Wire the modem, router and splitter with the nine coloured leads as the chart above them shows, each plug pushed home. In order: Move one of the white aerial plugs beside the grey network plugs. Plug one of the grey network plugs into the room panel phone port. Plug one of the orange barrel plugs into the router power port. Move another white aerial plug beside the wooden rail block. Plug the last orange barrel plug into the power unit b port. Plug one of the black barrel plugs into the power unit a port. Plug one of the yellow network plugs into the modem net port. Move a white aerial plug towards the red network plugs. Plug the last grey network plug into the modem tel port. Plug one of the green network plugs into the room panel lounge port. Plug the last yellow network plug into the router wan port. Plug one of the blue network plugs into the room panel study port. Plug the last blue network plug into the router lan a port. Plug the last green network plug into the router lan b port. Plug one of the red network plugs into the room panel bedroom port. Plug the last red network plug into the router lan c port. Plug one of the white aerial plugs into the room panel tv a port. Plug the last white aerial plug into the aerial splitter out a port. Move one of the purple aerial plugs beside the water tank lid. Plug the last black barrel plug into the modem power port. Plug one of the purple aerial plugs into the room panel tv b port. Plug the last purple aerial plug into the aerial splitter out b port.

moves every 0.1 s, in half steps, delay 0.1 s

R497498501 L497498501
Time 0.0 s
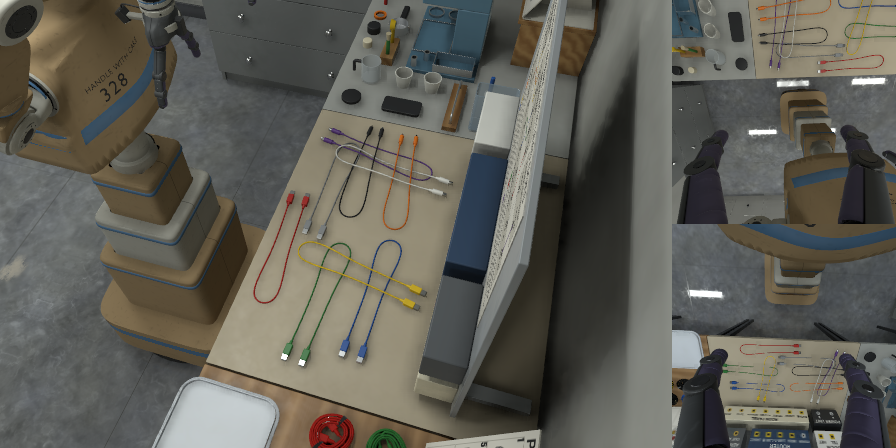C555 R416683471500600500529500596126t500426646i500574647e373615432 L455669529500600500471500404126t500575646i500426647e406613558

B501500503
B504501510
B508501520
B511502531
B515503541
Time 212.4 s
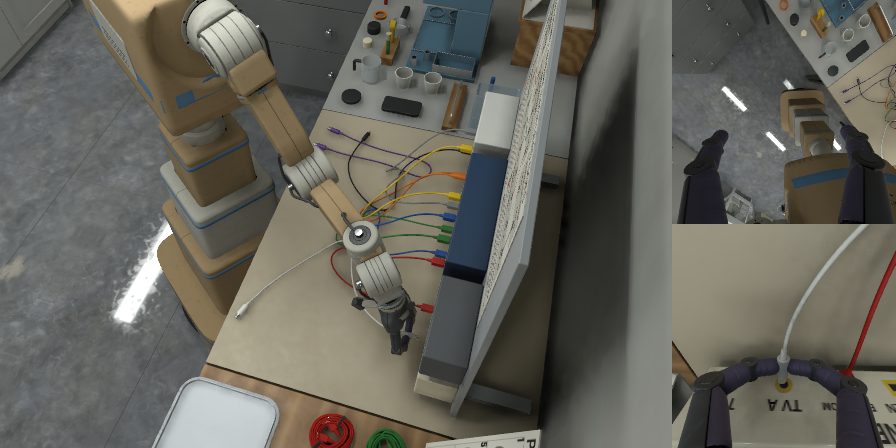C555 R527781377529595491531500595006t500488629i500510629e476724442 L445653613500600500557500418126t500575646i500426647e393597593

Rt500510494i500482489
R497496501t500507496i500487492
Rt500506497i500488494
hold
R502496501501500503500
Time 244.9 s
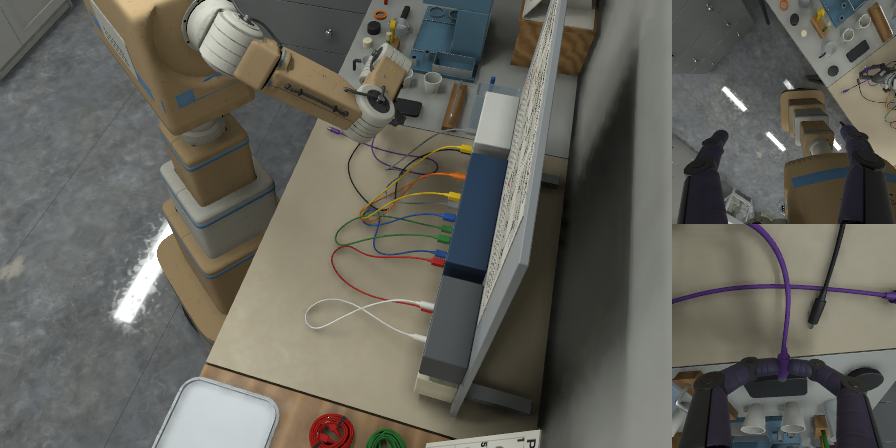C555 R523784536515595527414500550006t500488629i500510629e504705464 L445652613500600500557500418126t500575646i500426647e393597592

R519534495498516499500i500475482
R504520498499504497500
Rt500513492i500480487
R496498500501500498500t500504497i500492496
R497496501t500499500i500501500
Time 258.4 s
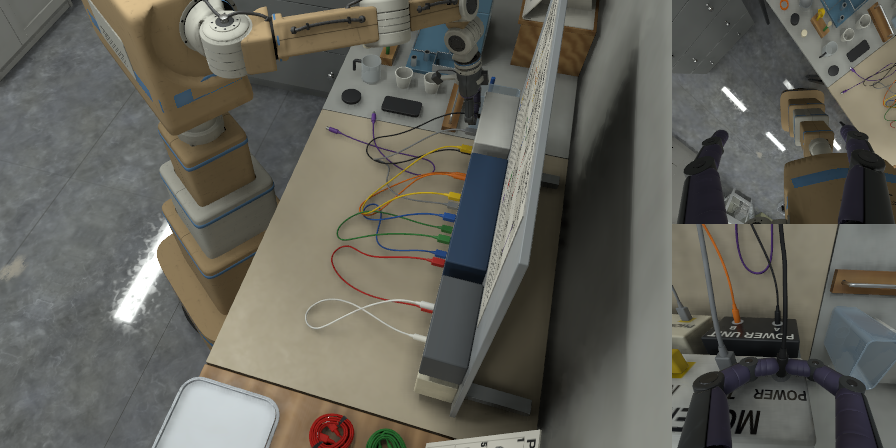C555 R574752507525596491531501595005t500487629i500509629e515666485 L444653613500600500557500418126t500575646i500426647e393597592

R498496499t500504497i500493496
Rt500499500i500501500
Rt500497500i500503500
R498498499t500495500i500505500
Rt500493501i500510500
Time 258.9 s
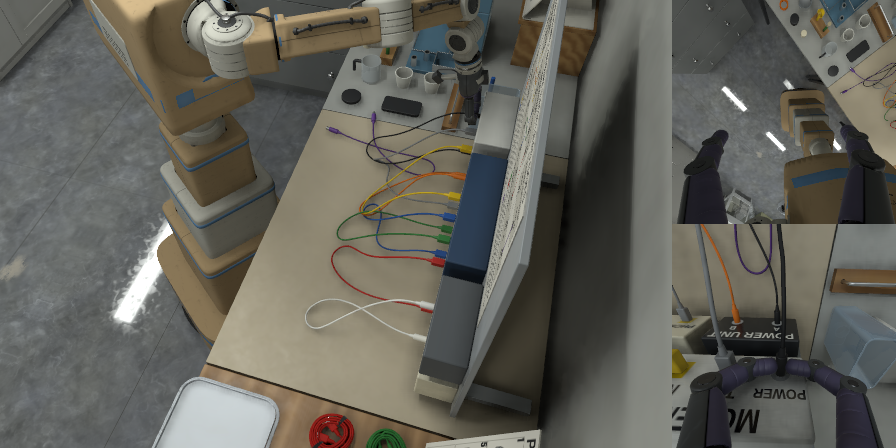C555 R575752507525596491532501595008t500485629i500510629e515665485 L445653613500600500557500418126t500575646i500426647e392597592

Rt500493502i500508501
Rt500498501
Rt500502500
hold
R494494499
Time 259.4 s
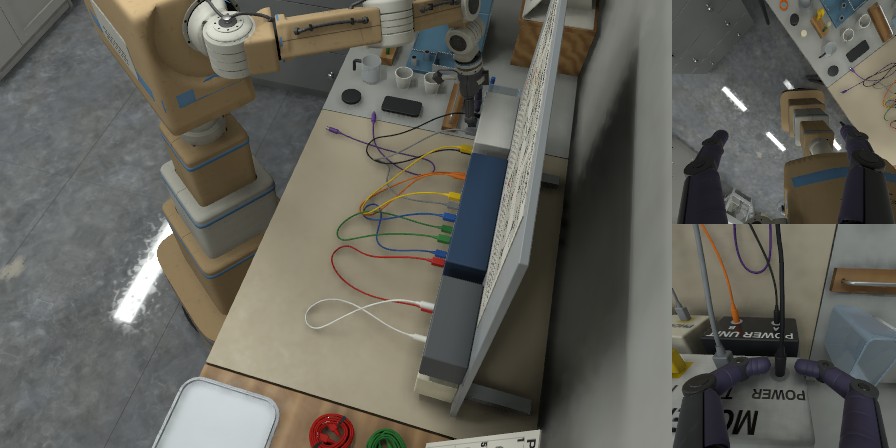C555 R575752507525596491532501595023t500479630i500519630e515665485 L445652613500600500557500418126t500575646i500426647e392597592

R487482502
R479468504503498499500t500498500i500503500
R467458508503488499500
R456454511501476503500
R446468516500458507500
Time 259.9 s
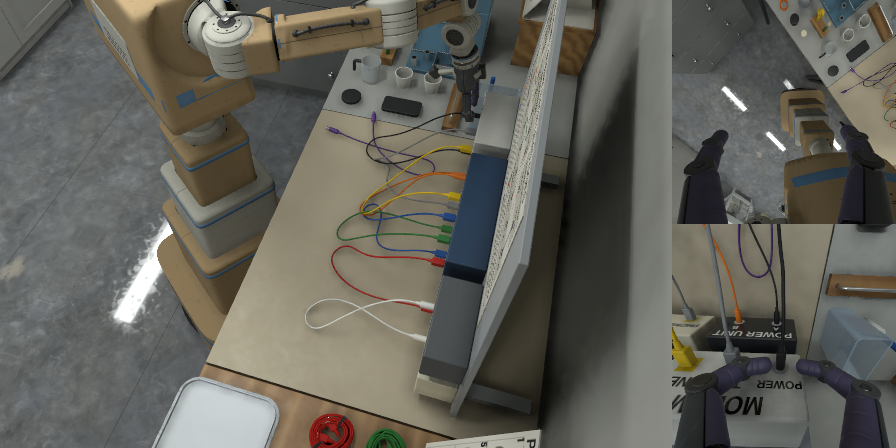C555 R571747508526596493528500596025t500479630i500521630e516661479 L445652613500600500557500418126t500575646i500426647e392597592

R438488521501442510500
R437504523499434513500
R438512521498432515500
R438518521498430515500
R441520520496432514500e499500509
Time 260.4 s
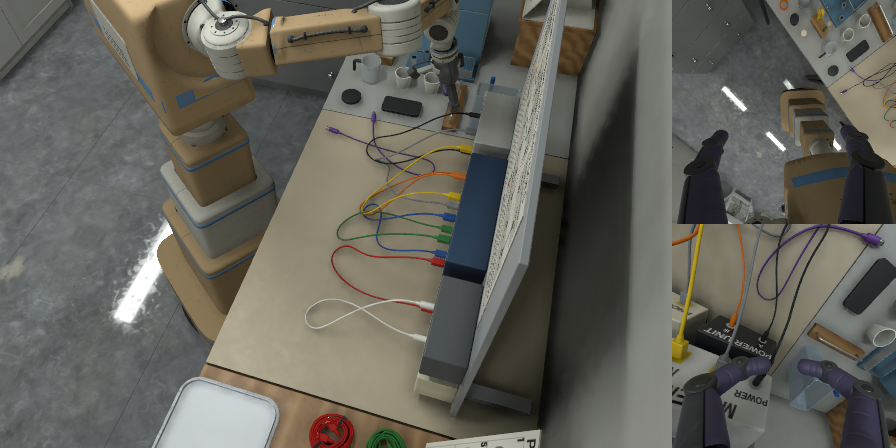C555 R556745514518598504477500597027t500478630i500522630e517656469 L445652613500600500557500418126t500575646i500426647e392597592

R438522521494432513500e500496516
R437520523495434509500
R433522522495432504500
R433524522499432502500
R429526520503434499500
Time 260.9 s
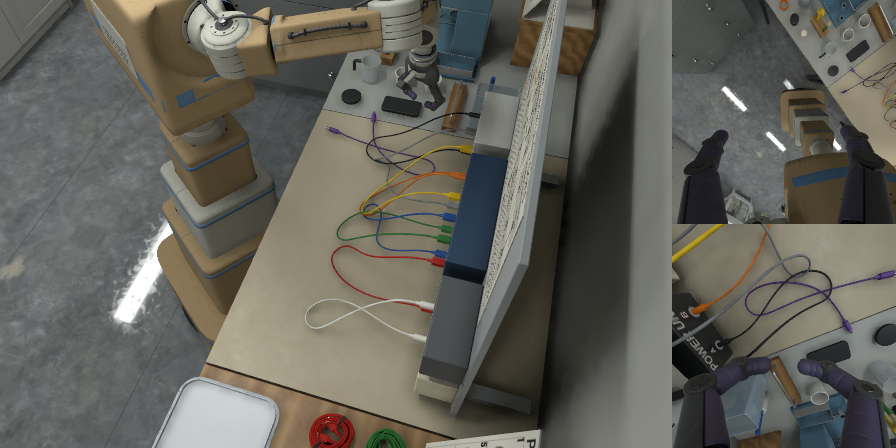C555 R540751520506600506424500565027t500478630i500522630e517656471 L445652613500600500557500418126t500575646i500426647e392597592

R428526522507436497500
R426528521511436497500
R426530521512436500500
R428530522512438500500
R426534521512438500500e502520513
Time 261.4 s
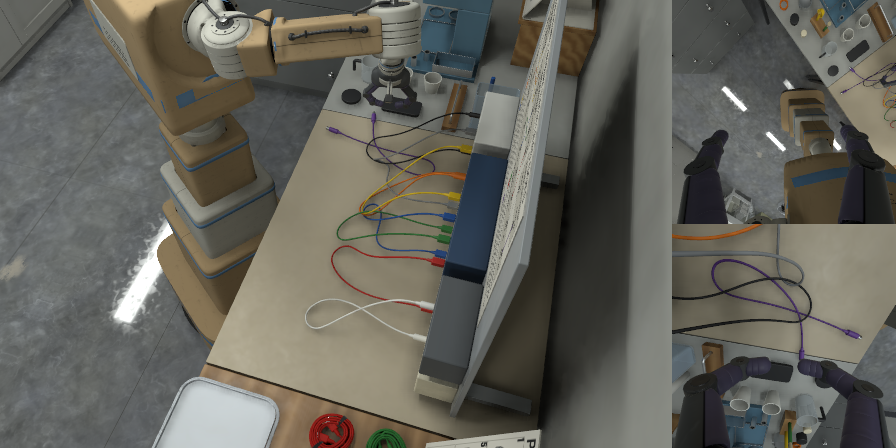C555 R521760526501599515400500509027t500478630i500522630e517660470 L445652613500600500557500418126t500575646i500426647e392597592

R424536521511436502500e499524521
R425536522510436503500e499538518
R426538521510436503500e496544521
R426540521509436505500
R429542520509438505500
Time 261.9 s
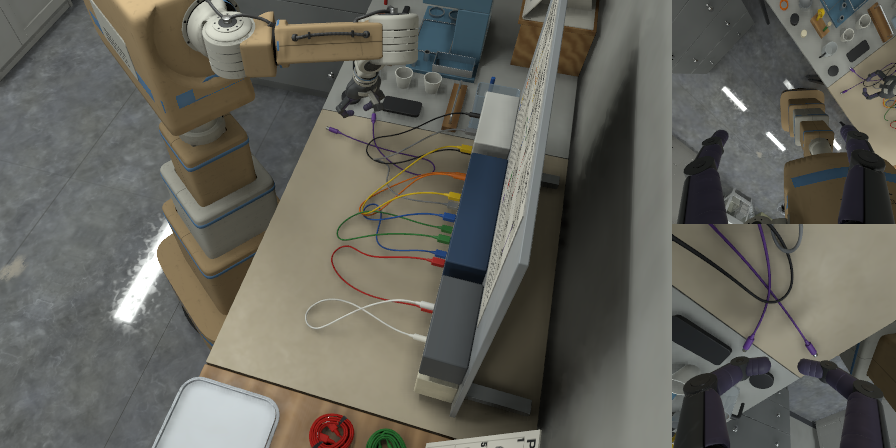C555 R502770532488597521412500452027t500478630i500522630e517668474 L445652613500600500557500418126t500575646i500426647e392597592

R432542519507438507500
R449538514504446505500
R466534510503458502500
R484522504503476502500
R494508499502490501500
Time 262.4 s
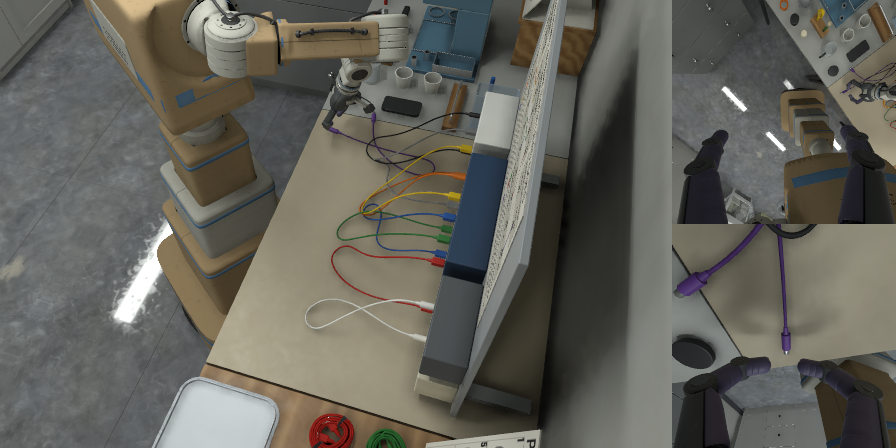C555 R487781536474595516448500415027t500478630i500522630e514676486 L445652613500600500557500418126t500575646i500426647e392597592

R498502499
hold
hold
hold
R498512499
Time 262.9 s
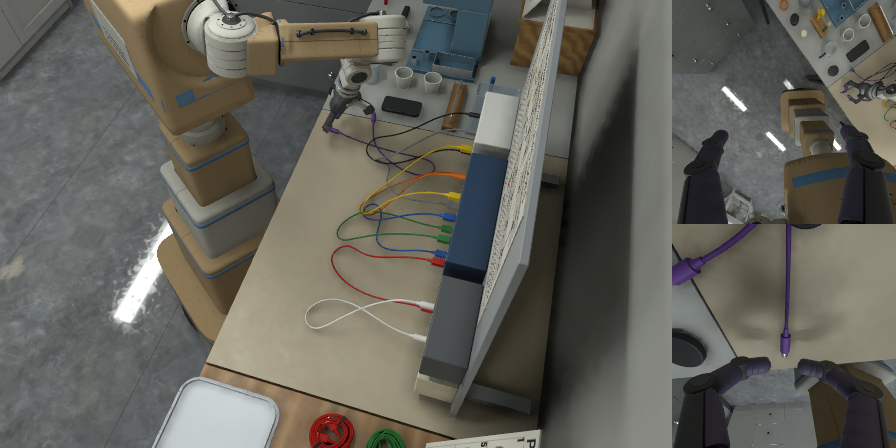C555 R486783536473595515451500413027t500478630i500522630e513677486 L445652613500600500557500418126t500575646i500426647e392597592

R498530499498498499500
R498536499
R498530499t500506500i500495500
R498522499
R498514499t500505500i500495500
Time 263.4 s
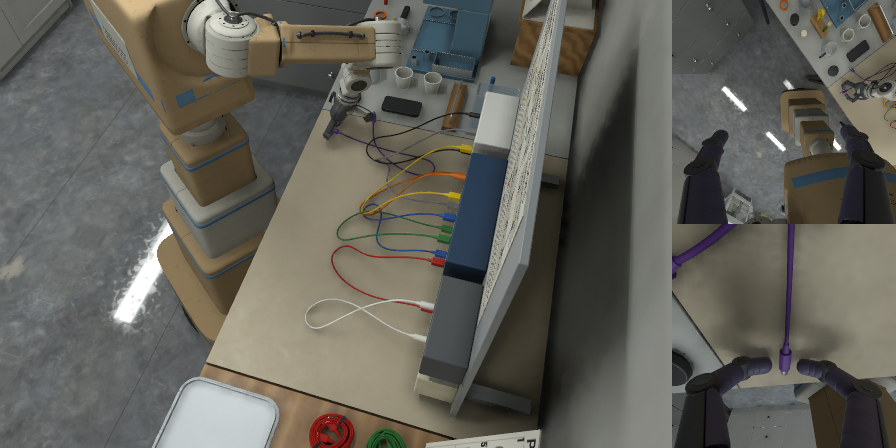C555 R486791536473595514452499412022t500481630i500520630e511682488 L445652613500600500557500418126t500575646i500426647e392597592

R498506499t500503500i500495500
Ri500495500
Ri500496501
R498502496t500502501i500496501
Rt500498500i500500501
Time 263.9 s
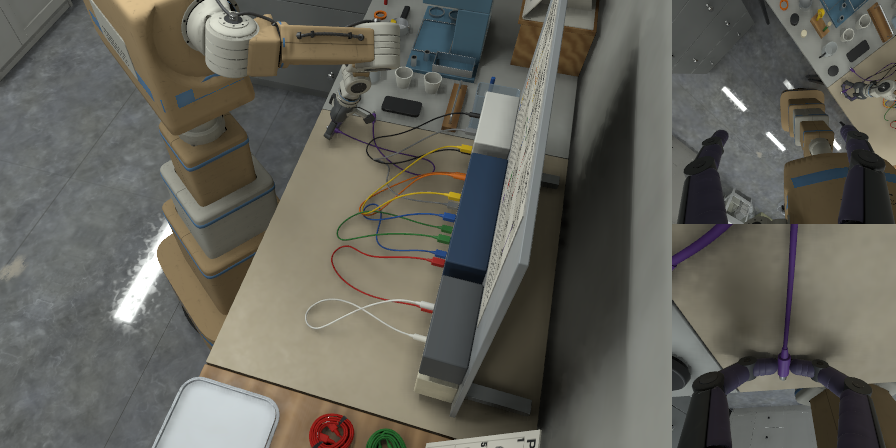C555 R486792536473595515452500412011t500486629i500513630e511684489 L445652613500600500557500418126t500575646i500426647e392597592

Rt500504497i500491495
Rt500511493i500482488
Rt500516490i500477483
Ri500478485
R498496499t500516491i500477484
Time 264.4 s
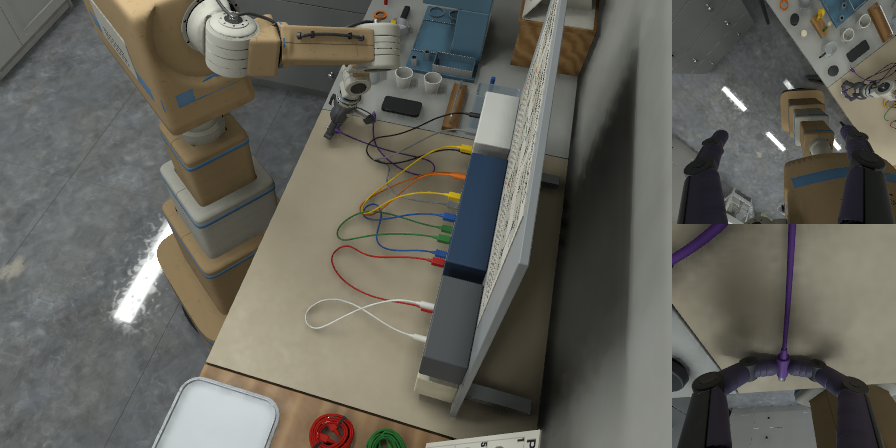C555 R486792536473595514452500412006t500487628i500510628e511684489 L445653613500600500557500418126t500575646i500426647e392597592

R497482498
R494466494502504501500t500514492i500478486
R483462473502522501500t500510494i500482489
R471468452502540501500t500506496i500487493
R463478438502548504500
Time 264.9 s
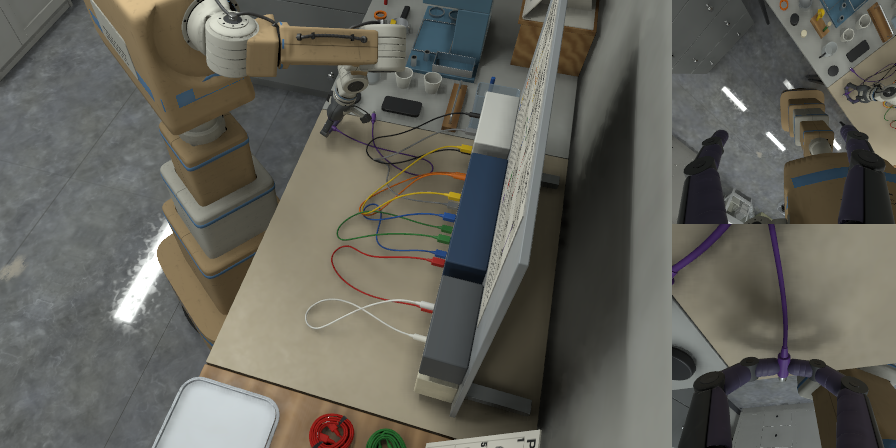C555 R484786532475595518443500418006t500488629i500511629e513681484 L445653613500600500557500418126t500575646i500426647e392597592

R459488433502552504500t500509495i500485491
R462494432502552504500i500486492
R463496430505552503500t500507497i500489494e485530395
R465496427505550503500e474530388
R466496425503546502500t500507496i500487493
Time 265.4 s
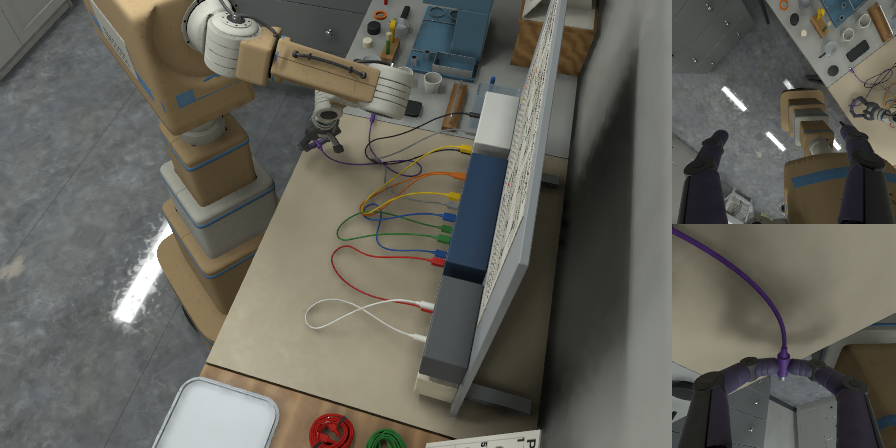C555 R475784514484594531411500453007t500487629i500511630e513685458 L445653613500600500557500418126t500575646i500426647e392597592

R466498425506544501500t500509494i500485490
R467500424506544501500t500511493i500482489e443516386
R467500419504546500500t500509494i500485490
R472498420504542500500t500511493i500483488
R473498418504540500500t500513492i500480486
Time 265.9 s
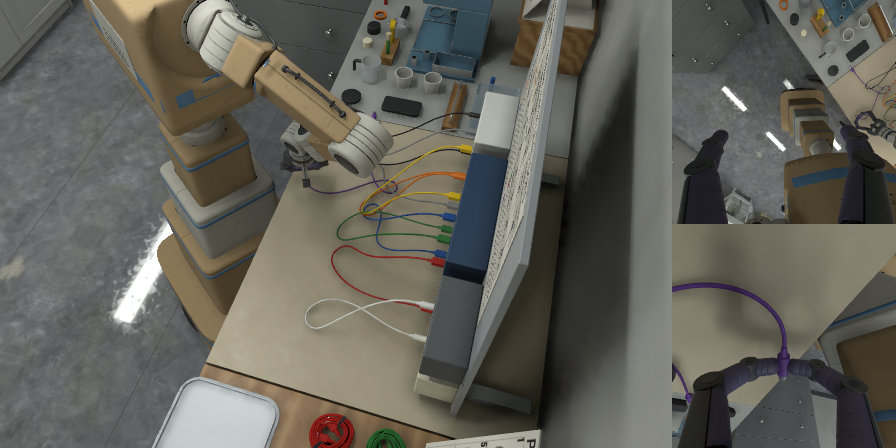C555 R467784494497592538400499494006t500487629i500510630e501690429 L445652613500600500557500418126t500575646i500426647e392597592

R473498418504540498500t500514491i500478484
R474500416502538497500t500516489i500476482
R474498416501536498500e454500460
R474498416501536498500t500517489i500475481e455500463
R473498413501536498500
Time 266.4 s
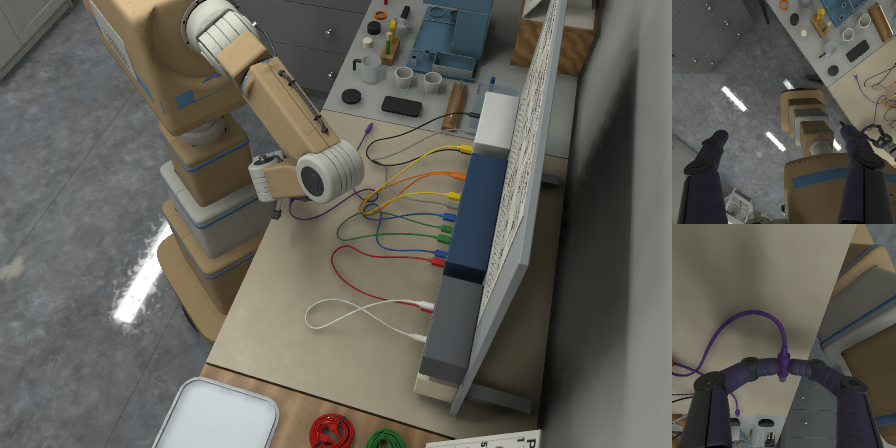C555 R461784471511592538404499529006t500488629i500510629e488688414 L445653613500600500557500418126t500575646i500426647e393597592

R475498414499536497500
R476498417499534497500
R477498430500530500500e472504485
R481498446500524500500e477502488
R488498467498514499500t500515490i500476483e484502492
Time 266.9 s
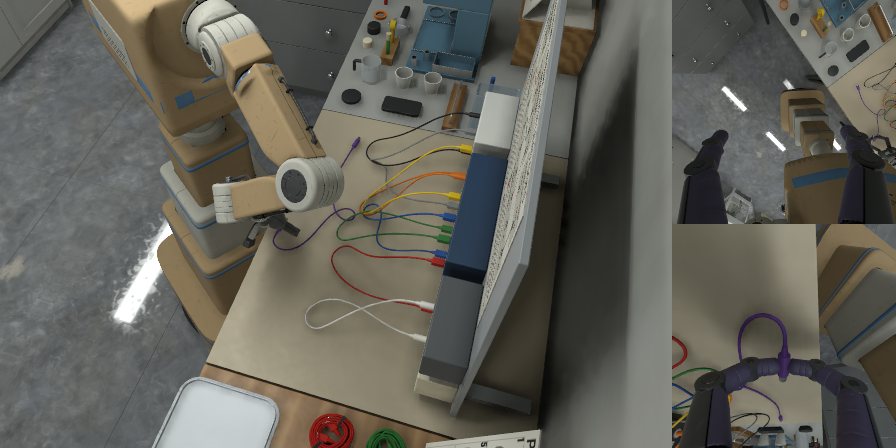C555 R455784449521592532417499556005t500488629i500511630e479689408 L445653613500600500557500418126t500575646i500426647e393597592

R494498487498506499500t500511493i500480488e491500495
R497498498t500508496i500486492
Rt500507496i500487493
hold
hold
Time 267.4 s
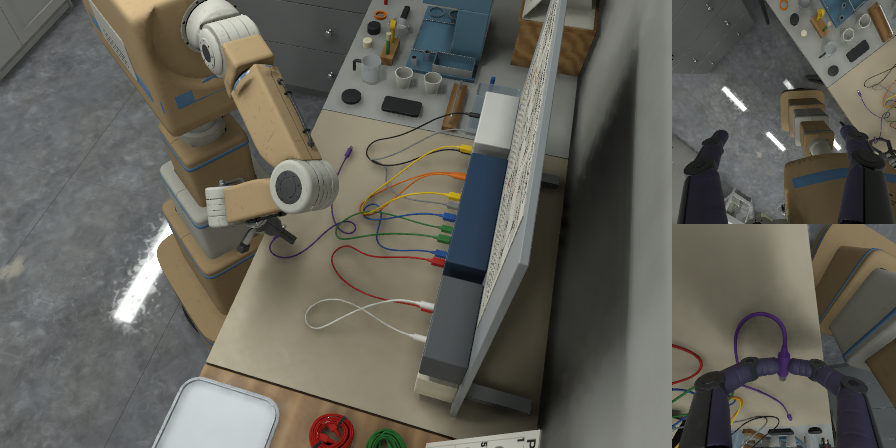C555 R455784446523592531420500560006t500488630i500511630e477689407 L445653613500600500557500418126t500575646i500426647e393597592

R486494480
R477488458500504500500
R464484436495516504500e480484483
R456482419489526510500e474480482
R451482412486534512500e478480482
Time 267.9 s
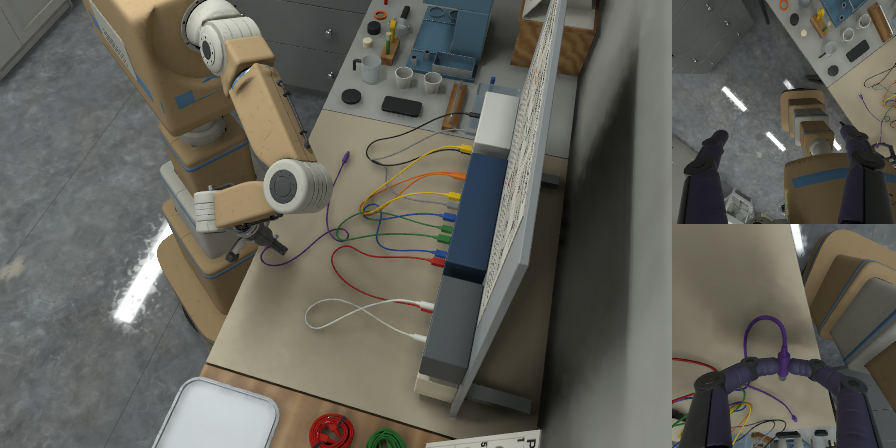C555 R449782436523594527425500566006t500488630i500511630e474687405 L445653613500600500557500418126t500575646i500426647e393597592

R455482412484536514500e485480486
R459482410487536513500
R463484407490536513500
R463486403493536512500
R467486400494534510500t500509495i500485491
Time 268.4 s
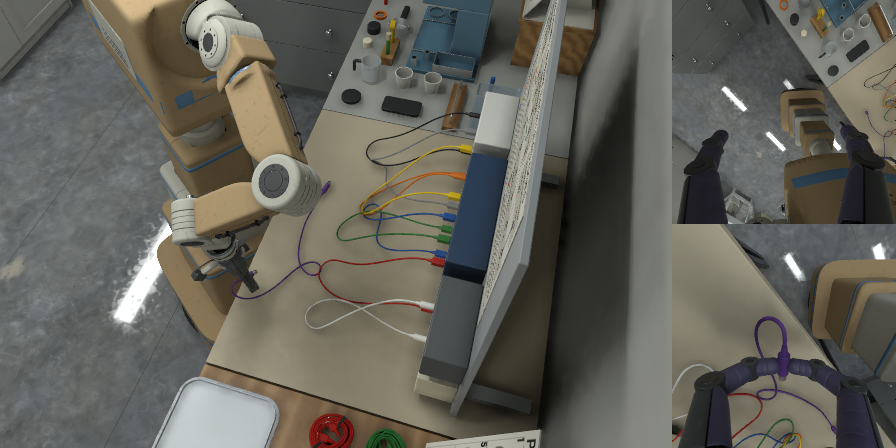C555 R439778411517598510450500587006t500488630i500511630e470682401 L445653613500600500557500418126t500575646i500426647e393597592

R474486400495534509500
R483486401496534507500t500510494i500483489
R501482402497538505500t500512493i500480487
R523480409499540502500t500514491i500478484
R552478426499540497500t500515490i500476482
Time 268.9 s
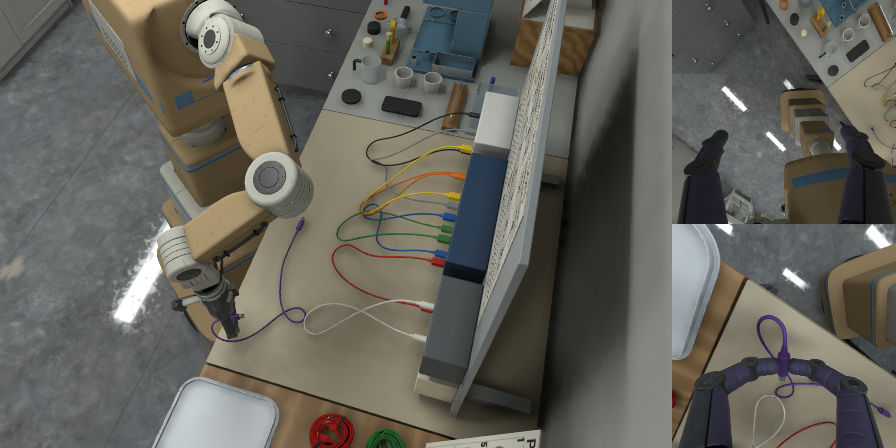C555 R435775384512599503481499598006t500488630i500511630e468680400 L445653613500600500557500418126t500575646i500426647e393597592

R574476444498540492500t500517489i500474480
R589478461497536489500
R597482472499532490500
R601488480498526492500t500516488
R604494484497522493500t500515490i500476482
